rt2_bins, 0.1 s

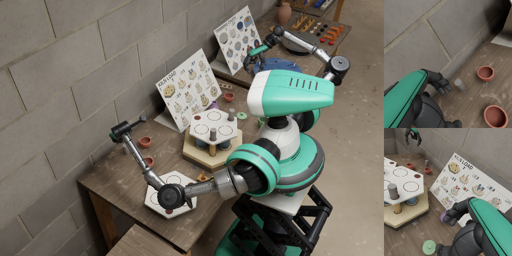R 374 -424 300, -17 30 -94, 86 50 0, 42, tips 15 18 125, 23 75 126, 6 75 125, -10 40 66, -21 39 59. L 651 244 179, -8 -15 -99, -92 38 1, 55, tips 15 -11 124, 24 -82 125, 6 -82 125, -10 -40 66, -21 -39 60. Base. Camera -230 993 1322, 42 -60 -68, -82 -57 -1

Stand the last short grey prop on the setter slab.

0 128 128 128 128 128 128 144 128 128 128 128 128 128 128 128 128 128 128 128 128 128 128 128 128 128 128 128 128 108 128 128 128 128 128 128 128 128 128 128 128 128 128 128 128 128 128 128
